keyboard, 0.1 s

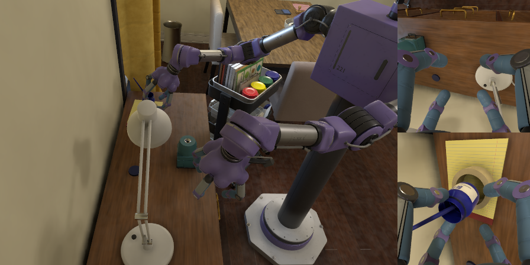R -155 812 1101, -50 87 1, 59 35 -72, 84, tips 0 -47 178, 57 0 178, 0 57 179, -33 -1 177. L 93 656 510, -13 96 26, 73 27 -63, 80, tips 0 50 179, 50 0 178, 0 -50 179, -50 0 179. Camera 926, 5 68 73, 100 -8 0

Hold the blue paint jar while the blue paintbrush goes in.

R> f1 x4
